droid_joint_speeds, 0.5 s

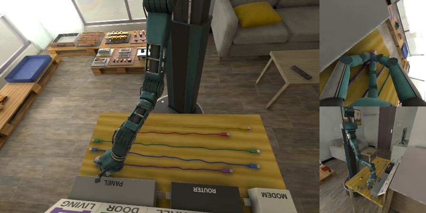R joints -13 23 76 -15 -58 120, 633 -7 20, 40 -68 -62, -59 -71 39, 7, tips 0 -16 152, 3 2 150, -13 8 152. Torso joints 568. Base. Camera 574 367 684, -42 -39 -82, -57 82 -10

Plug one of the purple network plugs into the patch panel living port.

[0.10, -0.28, 0.81, 0.58, -0.42, -0.90, 1.00, 0.000, 0.001, 0.000, 0.007, 0.003, 0.005, 0.001, -0.002, 0.000, 0.000, 0.000, 0.000, 0.000]
